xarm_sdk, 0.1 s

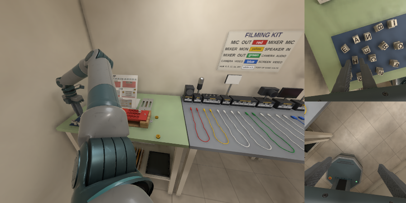R 514 -95 257, 0 0 -100, 0 -100 0, 128. L -66 880 48, 0 0 -100, 68 -73 0, 23. Base. Head 60 31. Camera 98 81 527, 43 74 -51, 86 -50 0
right.set_servo_cartesian([513.6, -95.2, 257.3, 180.0, 0.1, -0.1])
right.set_gripper_position(850)
left.set_servo_cartesian([-66.3, 880.0, 47.8, 179.9, 0.0, 43.1])
left.set_gripper_position(151)
base.move(0.0, 0.0, 0.0)
head.move(59.9, 30.7)

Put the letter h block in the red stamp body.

right.set_servo_cartesian([513.8, -95.6, 257.2, 180.0, 0.0, -0.1])
left.set_servo_cartesian([-65.8, 880.0, 40.1, 179.9, 0.0, 43.2])
